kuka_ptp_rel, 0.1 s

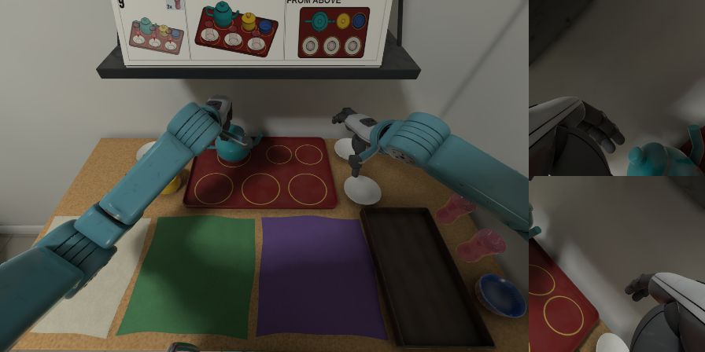R joints 51 47 -51 112 26 -63 47, 573 -203 112, 25 5 -97, 95 17 26, 96, tips 15 -31 112, 21 124 112, 5 125 113. L joints 47 16 -42 101 -3 -75 45, 624 99 137, 39 0 -92, -92 1 -39, 44, tips 15 -18 124, 21 -76 125, 4 -76 125. Torso joints 284. Base. Head 0 52. Camera 153 0 532, 61 0 -79, 0 -100 0

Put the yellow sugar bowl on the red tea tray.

L: PTP_REL {A1 -1.56, A2 2.65, A3 0.15, A4 4.37, A5 0.68, A6 -1.52, A7 0.63}
L: GRIP(52.0)
L: SET_thumb({thumb_x 0.0, thumb_y 1.1, thumb_z 0.0})
